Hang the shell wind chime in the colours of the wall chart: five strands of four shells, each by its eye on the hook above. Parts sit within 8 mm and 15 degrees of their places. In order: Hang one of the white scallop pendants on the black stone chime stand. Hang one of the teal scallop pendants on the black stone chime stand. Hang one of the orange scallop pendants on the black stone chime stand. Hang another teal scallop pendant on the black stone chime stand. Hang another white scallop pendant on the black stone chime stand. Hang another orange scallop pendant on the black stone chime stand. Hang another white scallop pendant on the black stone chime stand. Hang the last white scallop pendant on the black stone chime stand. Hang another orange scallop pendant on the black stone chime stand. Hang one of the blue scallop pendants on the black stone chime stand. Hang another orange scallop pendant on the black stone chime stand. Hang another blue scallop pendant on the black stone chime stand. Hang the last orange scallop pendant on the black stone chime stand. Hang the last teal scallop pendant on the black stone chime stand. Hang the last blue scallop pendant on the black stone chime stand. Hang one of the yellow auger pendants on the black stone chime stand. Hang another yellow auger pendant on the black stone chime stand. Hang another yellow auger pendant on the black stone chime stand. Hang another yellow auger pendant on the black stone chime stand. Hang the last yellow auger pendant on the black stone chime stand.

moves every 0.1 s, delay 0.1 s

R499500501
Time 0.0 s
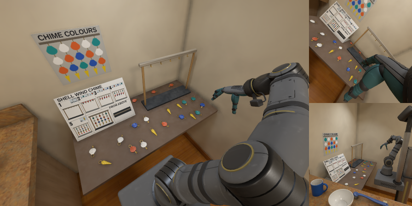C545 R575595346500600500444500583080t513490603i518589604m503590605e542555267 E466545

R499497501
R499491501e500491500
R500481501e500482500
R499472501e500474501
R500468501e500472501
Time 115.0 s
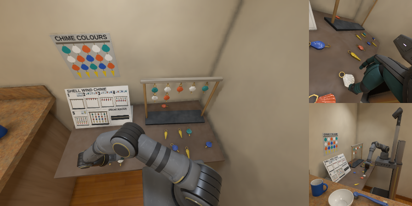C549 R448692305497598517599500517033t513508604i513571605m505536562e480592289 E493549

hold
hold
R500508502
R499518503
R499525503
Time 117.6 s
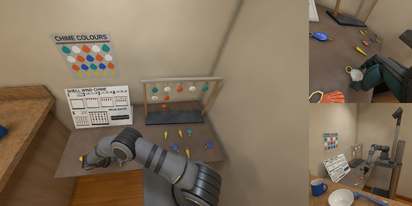C549 R447703307497598518599500517022t513514605i513563605m505536559e478601289 E493549

hold
R502489500
R504477500
R514461506501501500500e512462501
R527453514502502500500
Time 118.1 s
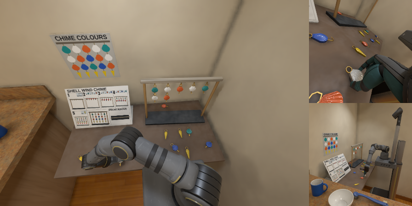C549 R448698307497598518598500517022t513515604i512563605m505536558e480595289 E493549

R543449524504504500500
R554451531504505500500
R561455535505506499500
R565458537505506499500
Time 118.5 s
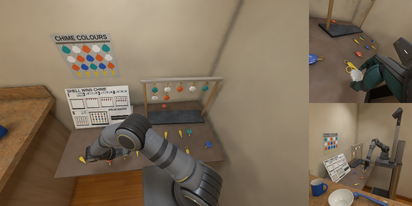C549 R459684313497598521599500514022t513515604i512563605m505536558e487581291 E493549

R567461538506506499500
R569464539507506499500
R570466539508506499500
R570467539509506499500
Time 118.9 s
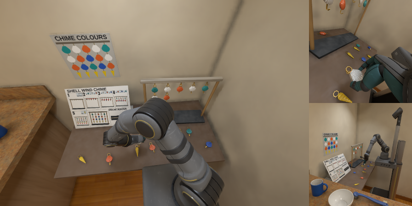C549 R480671326498596528600500507022t513515604i512563605m505536558e502566291 E493549

R570468538509505499500
R571470537509505499500
R572471537510505498500
R572471537510505498500
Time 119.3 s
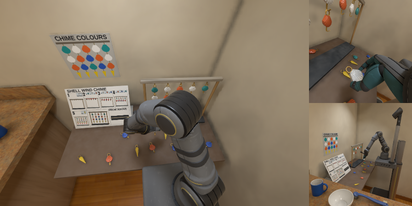C549 R507659340501592539600499500022t513515604i512563605m505536558e518555286 E493549

R572471537511504498500
R573472536511503499500
R573473535512502498500
R573474535513502499500
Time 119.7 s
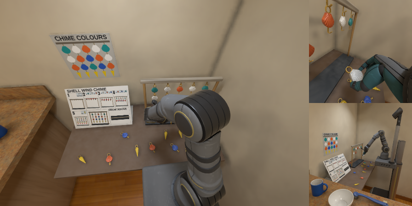C549 R528650352504588548600498496022t513515604i512563605m505536558e525552283 E493549

R573475533515500498500
R573476533516498499500
R572478531516496499500
R568481529516494500500
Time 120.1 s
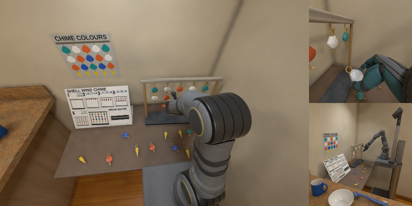C549 R555641365505578563600497495022t513515604i512563605m505536558e532550281 E493549

R559486526515493501500
R549492522513493501500
R536498519509494502500
R525502515506496501500
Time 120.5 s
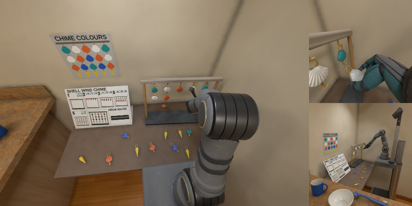C549 R573636373500568574600498502022t513515604i512563605m505536558e535551283 E493549

R513502511
R506501505502499500500
hold
hold
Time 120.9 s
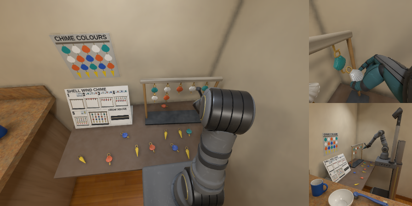C549 R579636377497564577600499505022t513515604i512563605m505536558e537552286 E493549

hold
hold
hold
R499500501
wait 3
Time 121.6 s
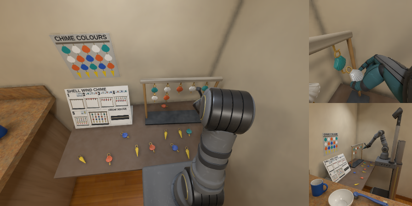C549 R579636377496563577600499505022t513515604i512563605m505536558e537552287 E493549

hold
R501502503
R501505505501501500500
R500506506
R500507506
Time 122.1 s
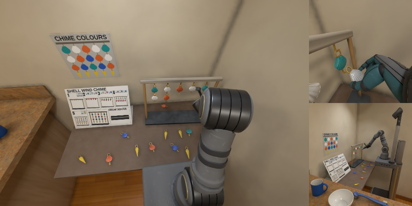C549 R579637378497563578600499505022t513515604i512563605m505536558e537553288 E493549

R500507507e496505510
R500507507
R500508507
R500509506
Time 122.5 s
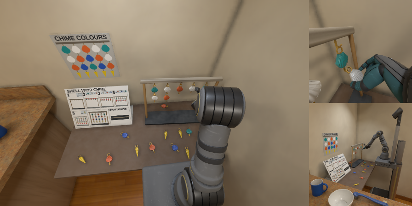C549 R579640380497563578600499504022t513515604i512563605m505536558e536554291 E493549

R500511508501500501500
R500512510503500501500
R499512512
R500510513503500500500
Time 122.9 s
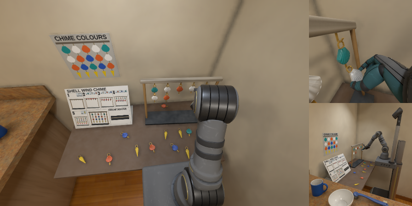C549 R579643383497561579600500504022t513515604i512563605m505536558e536557295 E493549

R500507513503500500500
R500505512503500500500
hold
hold
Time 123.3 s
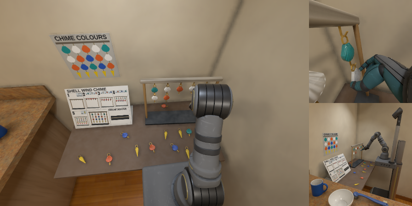C549 R579646387497559581600500504022t513515604i512563605m505536558e536560300 E493549

R500500502
R500500501
hold
hold
